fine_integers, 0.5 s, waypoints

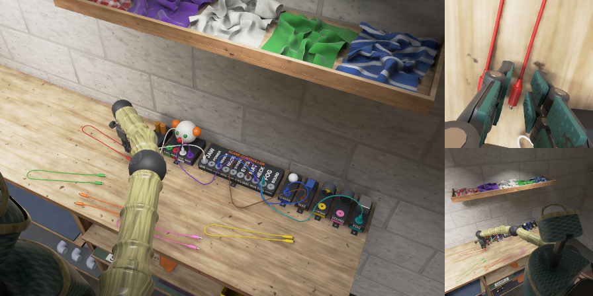R 910 240 870, 0 0 -100, 96 -29 1, 25. Camera -117 -545 2249, 63 22 -75, 33 -95 0
91016,23983,86994,25196,18666,26,2469

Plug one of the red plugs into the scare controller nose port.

91085,24042,85640,25031,18720,163,0
